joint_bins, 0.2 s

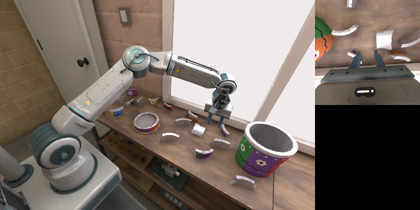R joints 4 61 -57 73 53 70 114, 599 -342 81, 5 -1 -100, -6 100 -1, 38. Torso joints 462. Camera 35 -432 579, 63 50 -60, 61 -80 -2

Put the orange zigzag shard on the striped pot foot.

126 119 131 146 135 115 93 65 127
